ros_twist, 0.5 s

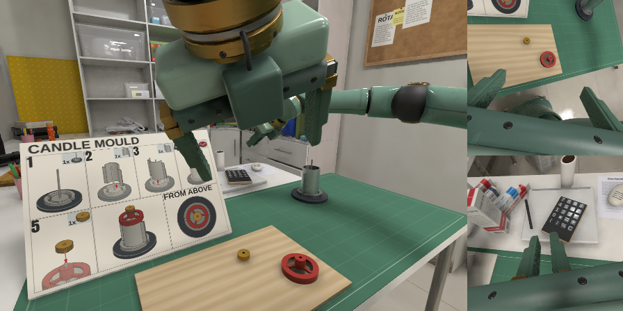R 817 -240 954, 73 11 -67, 17 -99 3, 16. L 385 130 1053, 35 -52 -77, -51 -80 31, 110. Camera 213 289 1105, 78 -58 -24, -59 -80 0

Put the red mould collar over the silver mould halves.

right_twist: {linear: {x: -0.159, y: 0.065, z: -0.053}, angular: {x: 0.01, y: 0.03, z: 0.71}}
right_gripper: {position: 0.016}
left_twist: {linear: {x: 0.000, y: 0.000, z: 0.000}, angular: {x: 0.00, y: 0.00, z: 0.00}}
left_gripper: {position: 0.110}
